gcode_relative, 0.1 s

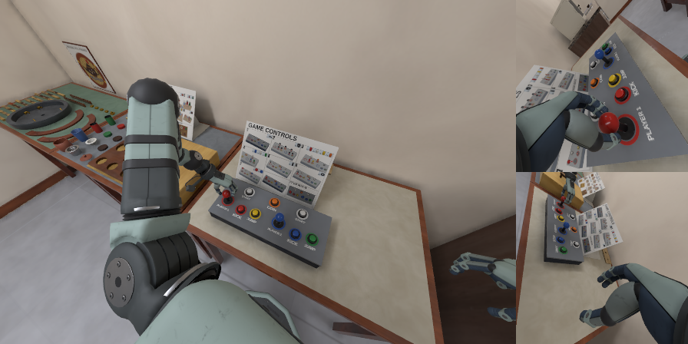R 392 -257 1133, 0 0 -100, 65 76 0, 53, tips 13 6 105, 20 72 105, 5 72 105, -8 34 55. L 364 392 917, -1 0 -100, -55 83 0, 37, tips 13 -14 105, 20 -64 105, 6 -64 106, -8 -33 55. Base. Head 36 49. Camera 116 46 1520, 53 39 -76, 59 -81 0

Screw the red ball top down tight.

T2 G91 G1 X0.3 Y0.3 Z0.1 A0.1 B-0.1 C11.7 S37.2
